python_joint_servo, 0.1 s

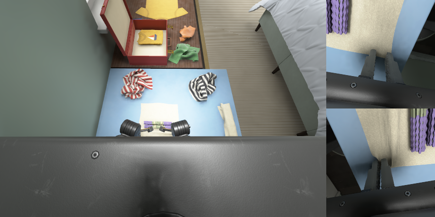R joints -5 7 -51 99 36 -90 105, 272 -77 813, 0 0 -100, 100 0 0, 5. L joints -14 9 -32 106 11 -89 112, 271 146 818, 1 0 -100, -100 1 -1, 19. Torso joints 945. Base. Head 0 66. Camera 109 0 1617, 41 0 -91, 0 -100 0
right.servo_j([-0.096, 0.117, -0.894, 1.725, 0.632, -1.569, 1.840])
right.gripper.move(0.005)
left.servo_j([-0.245, 0.155, -0.556, 1.856, 0.185, -1.560, 1.955])
left.gripper.move(0.019)
torso.move(0.945)
base.move(0.000, 0.000, 0.000)
head.move(-0.002, 1.153)

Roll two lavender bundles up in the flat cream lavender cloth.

right.servo_j([-0.098, 0.114, -0.888, 1.718, 0.630, -1.562, 1.836])
right.gripper.move(0.003)
left.servo_j([-0.246, 0.159, -0.560, 1.867, 0.187, -1.569, 1.958])
left.gripper.move(0.028)
